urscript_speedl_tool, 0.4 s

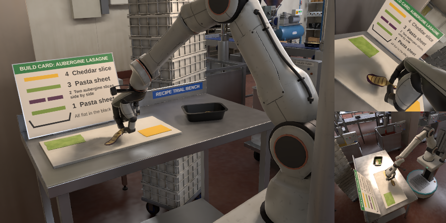R -179 450 1160, 0 100 1, -58 -1 81, 0, tips 24 55 154, 26 77 156, 9 64 89, -15 61 79, -31 59 72. Camera 1387, -1 31 95, 100 5 0

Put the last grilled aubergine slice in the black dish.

speedl(in_tool([-0.008, 0.002, -0.052, 0.00, 0.00, 0.00]), a=5)
rq_move(255)
set_thumb([0.000, 0.000, 0.000])
set_index([0.000, 0.000, 0.000])
set_middle([0.000, 0.000, 0.000])
set_ring([0.000, 0.000, 0.000])
set_little([0.000, 0.000, 0.000])
